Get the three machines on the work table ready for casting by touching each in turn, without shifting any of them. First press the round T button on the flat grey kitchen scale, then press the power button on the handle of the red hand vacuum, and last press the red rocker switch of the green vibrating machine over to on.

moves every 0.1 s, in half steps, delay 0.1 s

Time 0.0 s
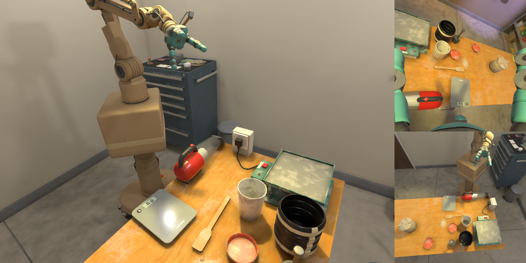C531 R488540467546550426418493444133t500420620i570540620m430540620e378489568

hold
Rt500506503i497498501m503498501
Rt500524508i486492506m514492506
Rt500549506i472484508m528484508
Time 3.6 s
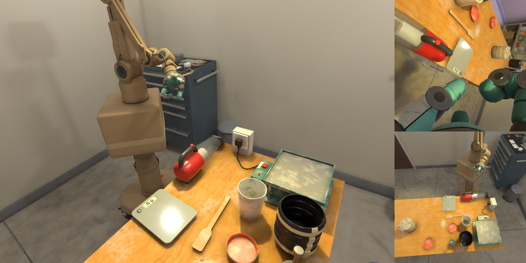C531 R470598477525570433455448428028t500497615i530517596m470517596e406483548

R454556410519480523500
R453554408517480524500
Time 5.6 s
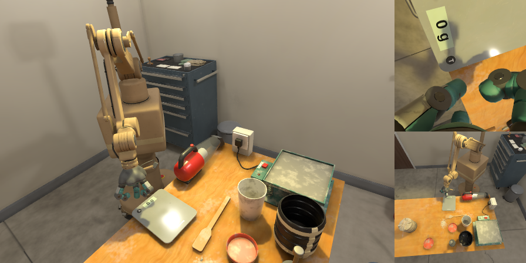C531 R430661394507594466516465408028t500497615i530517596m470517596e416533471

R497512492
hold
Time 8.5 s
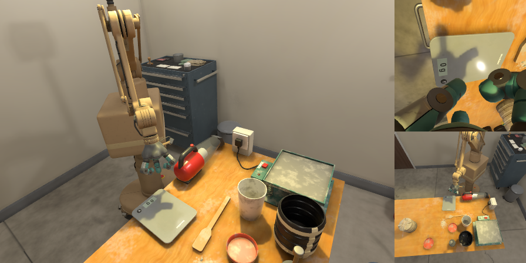C531 R455642421513594469539466414028t500497615i530517596m470517596e427512489

R567448576502482499500
R568452578502480499500
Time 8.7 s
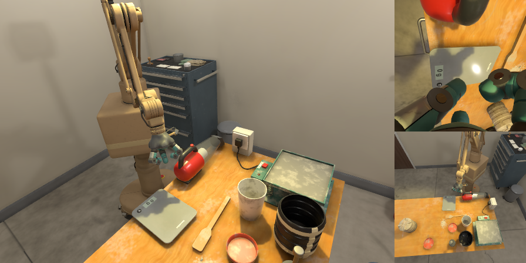C531 R462637429515594470545467417028t500497615i530517596m470517596e429507496

R568454578502480499500
R568456580502480499500
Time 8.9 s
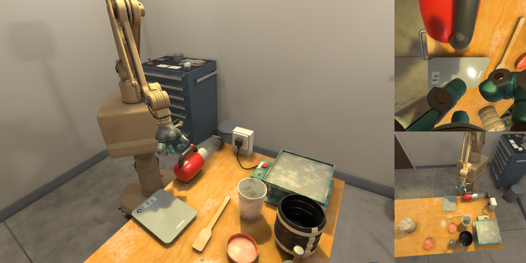C531 R469632437517594472551467420028t500497615i530517596m470517596e431503502

R570462579502482499500
R564474573500482500500
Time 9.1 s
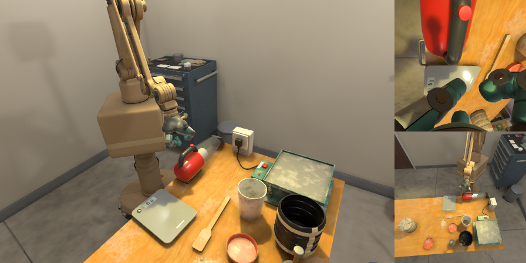C531 R477628445519595473556468424028t500497615i530517596m470517596e432499508

R553486562500484500500
R536502543502490499500
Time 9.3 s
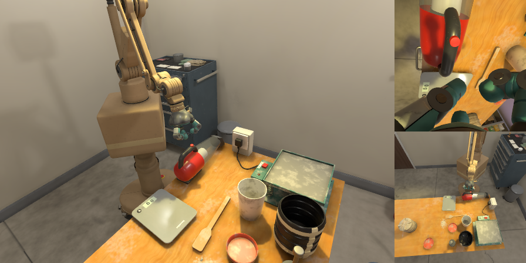C531 R484626453520595475561468428028t500497615i530517596m470517596e434498512

R521514524502494499500
R510512509
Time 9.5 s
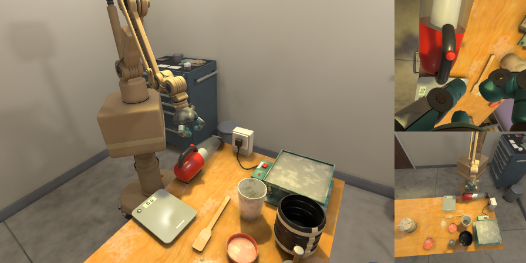C531 R486628455520595475562468429028t500497615i530517596m470517596e436499513

hold
hold
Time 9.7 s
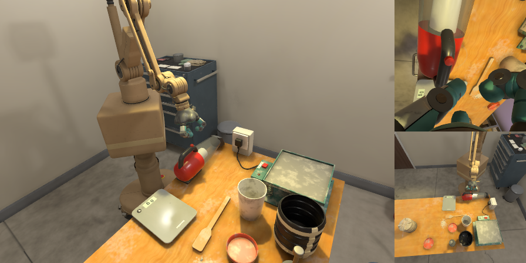C531 R486628455521595475562468429028t500497615i530517596m470517596e436499512

hold
R499516498
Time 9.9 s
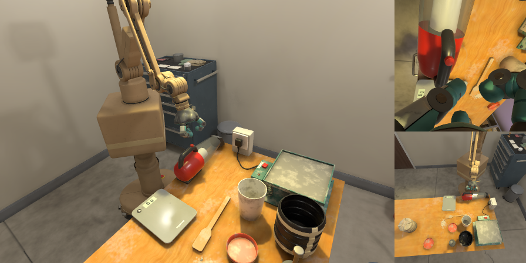C531 R486628455521595476562468429028t500497615i530517596m470517596e436499512

R499530498
R499538498
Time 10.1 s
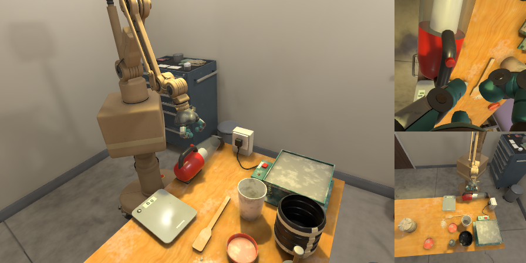C531 R486632455521595475562468429028t500497615i530517596m470517596e438501510

R500538500
R500534500502500499500
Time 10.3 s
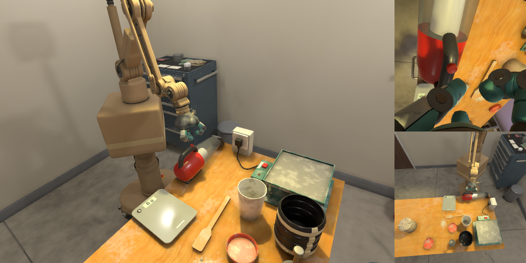C531 R485635455521595475562468429028t500497615i530517596m470517596e440504508

R500528500
R498524501
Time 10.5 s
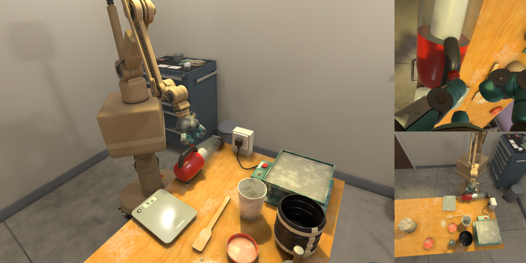C531 R486639455521595476562468428028t500497615i530517596m470517596e442506505

R500520500
R500512500
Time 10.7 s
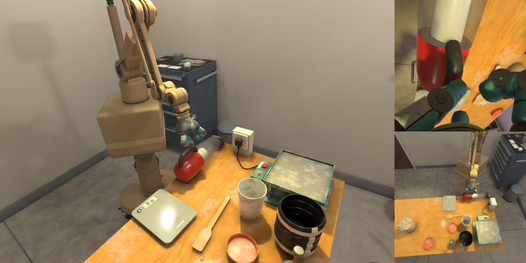C531 R485640455521595476562468428026t500500613i530517596m470517596e443507504

hold
hold
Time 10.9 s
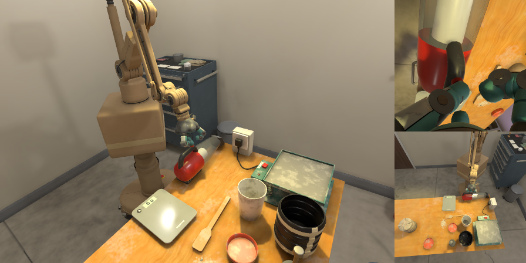C531 R485640455521595476562468428027t500501612i530517596m470517596e443508504

hold
R514486497500498500500
R530468494499496498500t500495504
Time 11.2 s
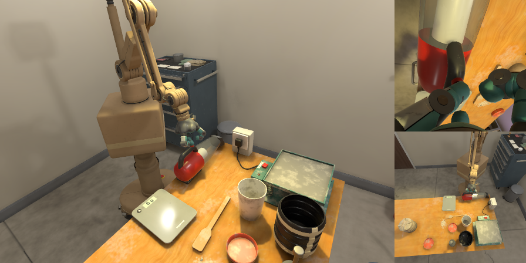C531 R486639455521595476562468429026t500500613i530517596m470517596e443507505

R556464491497496499500t500494504
R580470487497494497500t500498501
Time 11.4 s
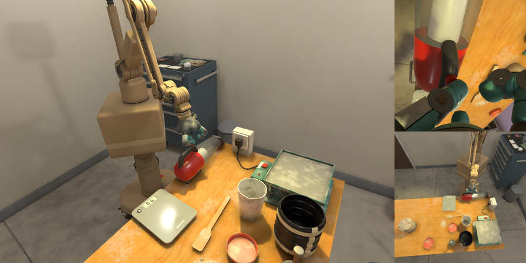C531 R489636455522595476563468430028t500497615i530517596m470517596e442505507

R602484483497492497500t500501500
R610494481496492495500
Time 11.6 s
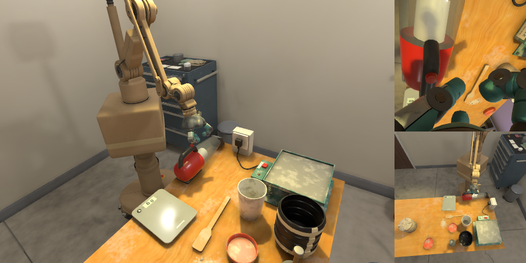C531 R498634453523594476565467431029t500496616i530517596m470517596e445506508

R612504480496492495500
R612510480496492495500
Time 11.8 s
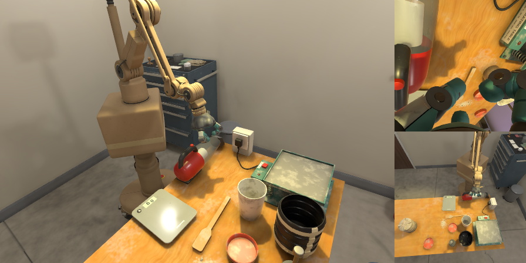C531 R513634450525594475566465434028t500497615i530517596m470517596e450510508

R612516480496492495500
R610520481496492495500
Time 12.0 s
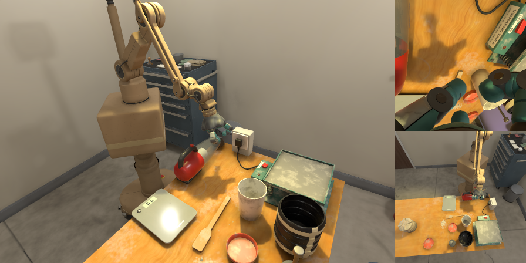C531 R525635448527593475568463436028t500497615i530517596m470517596e455514507

R608524481496490495500
R607528480496490495500
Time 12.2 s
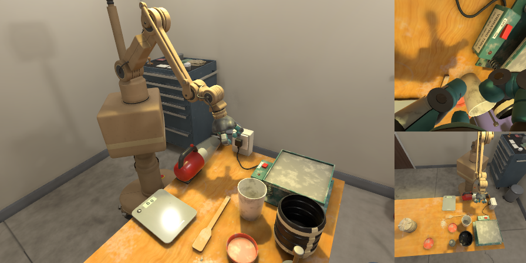C531 R533637447528592475569462438028t500497615i530517596m470517596e460520506

R607532480496492495500
R603538481496492495500
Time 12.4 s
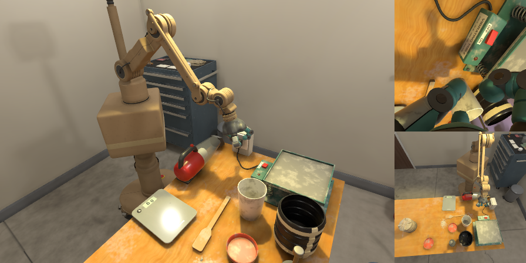C531 R547641444531592474570460442028t500497615i530517596m470517596e465528505

R587540482496492495500
R571540484496494495500
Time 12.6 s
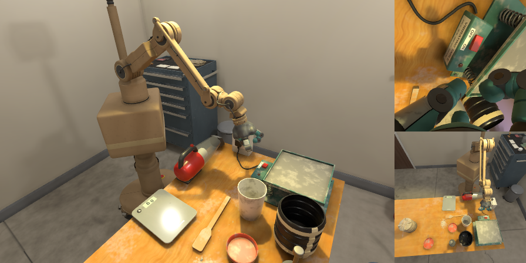C531 R557645442533591474572458444028t500497615i530517596m470517596e470536504

R547534488
R527528493499498498500
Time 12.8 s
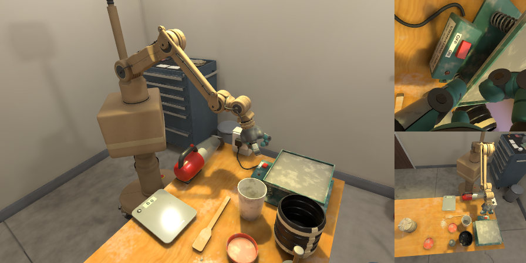C531 R561648441534590474572457445028t500497615i530517596m470517596e473542503

R511516496499498498500
hold
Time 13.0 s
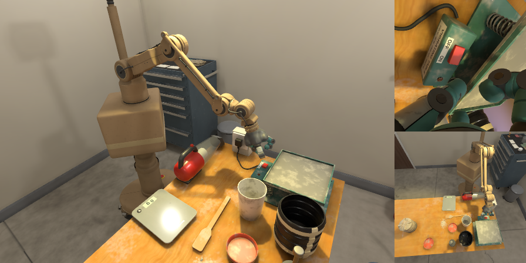C531 R564651440535590474572457446028t500497615i530517596m470517596e474544503

hold
hold
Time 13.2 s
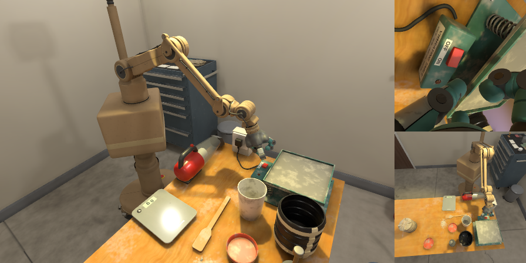C531 R564651440535590474572456446028t500497615i530517596m470517596e474544503

hold
R504514494
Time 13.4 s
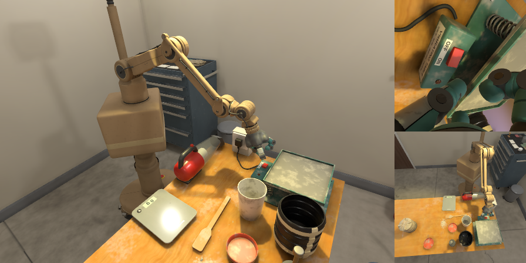C531 R564651440535590474572456446028t500497615i530517596m470517596e474544503

R509528488
R511536488
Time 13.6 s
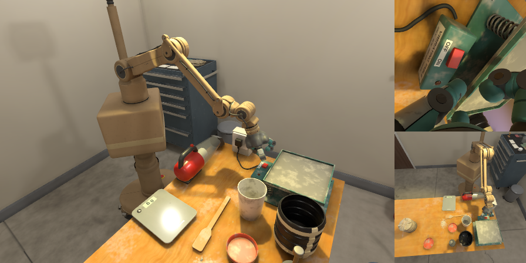C531 R565655439535590474572456446028t500497615i530517596m470517596e474548502

R509534490
R504530494
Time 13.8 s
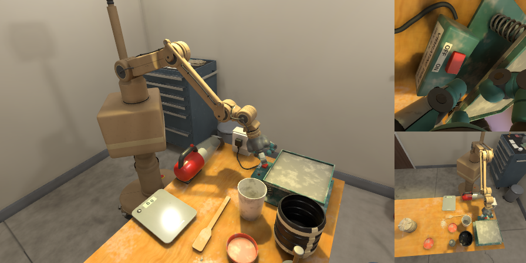C531 R566659438535590474572456446028t500497615i530517596m470517596e475552501

R501528497
R500524500
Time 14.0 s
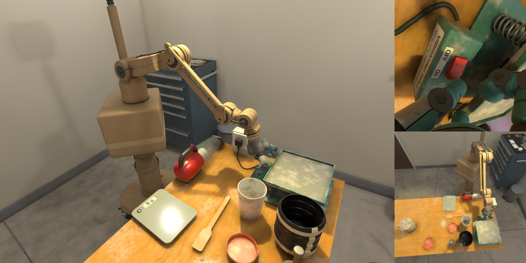C531 R566662438535590474572456446027t500498614i530517596m470517596e476555501

R500520500
R500514500
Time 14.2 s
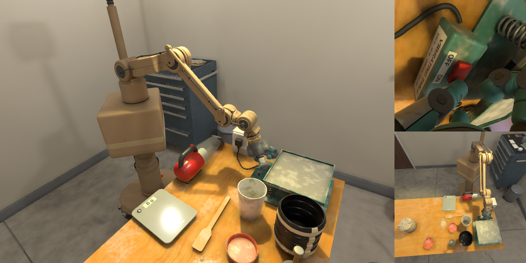C531 R566663438535590474572456446026t500501613i530517596m470517596e476556500

R500508500t500497502
Rt500496503
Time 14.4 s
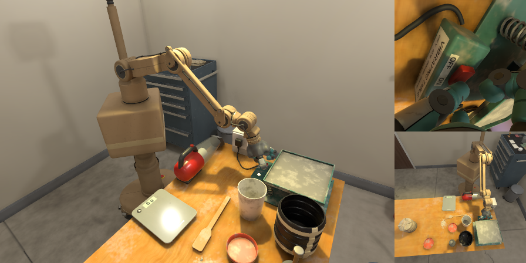C531 R566663438535590474572456446027t500501612i530517596m470517596e476556500

hold
R503502501t500494504
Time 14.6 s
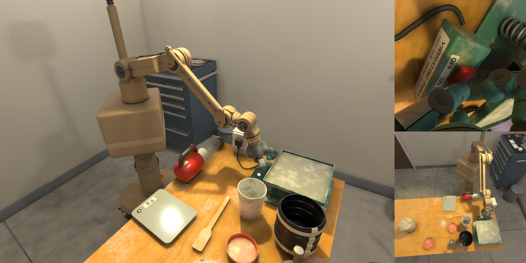C531 R566663438535590474572456446027t500501612i530517596m470517596e476557500

R497486503
R492466507t500493505
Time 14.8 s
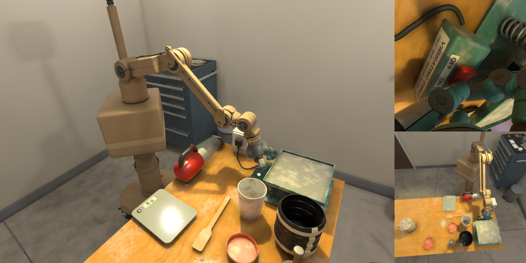C531 R566663438535590474572456446027t500499614i530517596m470517596e476555500

R481440513t500496503
R475422519t500501500
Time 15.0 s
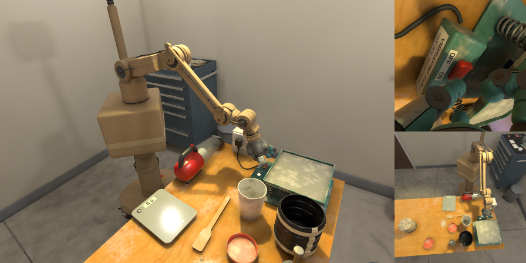C531 R564657439535590474572456446029t500495617i530517596m470517596e475549501

R467414522
R462412526
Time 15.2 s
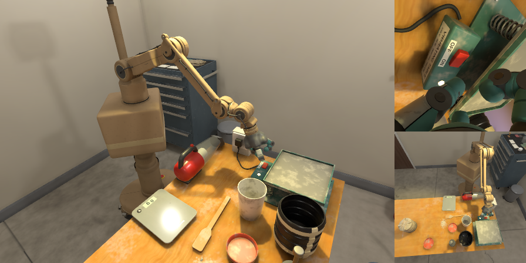C531 R560646442535590474572456446028t500497616i530517596m470517596e472540503

R456414530
R452420532
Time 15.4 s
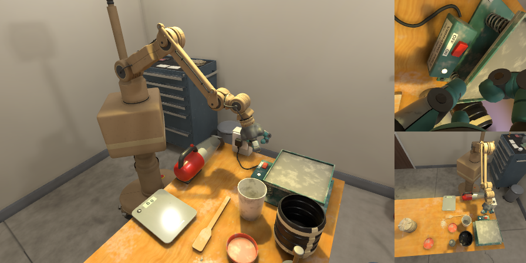C531 R557639444535590474572456446028t500497615i530517596m470517596e468530506

R459436527
R469454521
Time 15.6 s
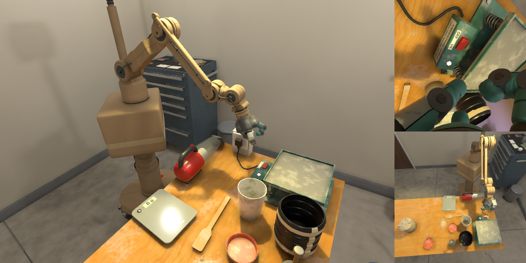C531 R552632448535590474572456446028t500497615i530517596m470517596e464522509

R483474512
R493490505
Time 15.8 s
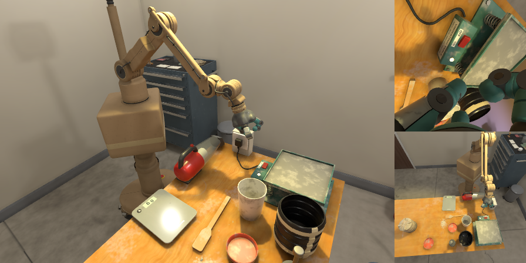C531 R550629449535590474572456446028t500497615i530517596m470517596e462519510

hold
hold
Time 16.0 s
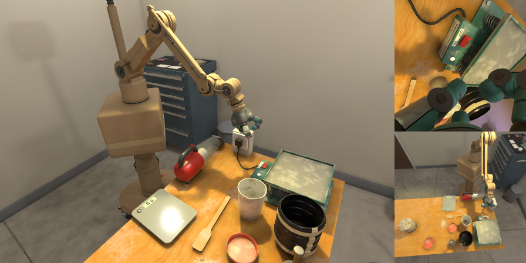C531 R550629449535590474572456446028t500497615i530517596m470517596e462519510

Rt500499501i501500501m499500501
Rt500485508i504502511m496502511
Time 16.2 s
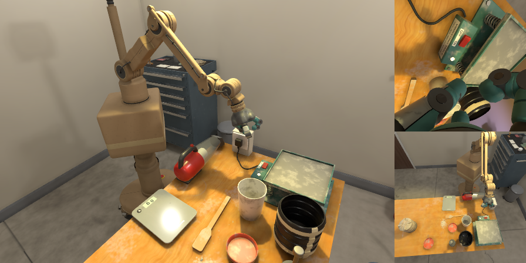C531 R550629449535590474572456446029t500496616i530518597m470518597e462519510

Rt500461513i517510523m483510523
Rt500439508i532518523m468518523
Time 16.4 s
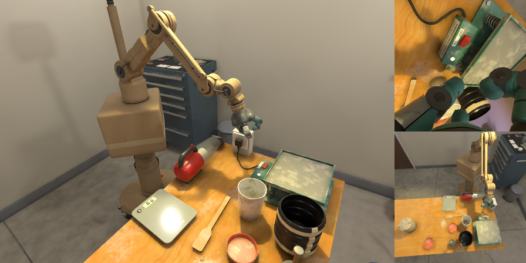C531 R550629449535590474572456446043t500483623i534520607m466520607e462519510

Rt500441499i533519514m467519514
Rt500456492
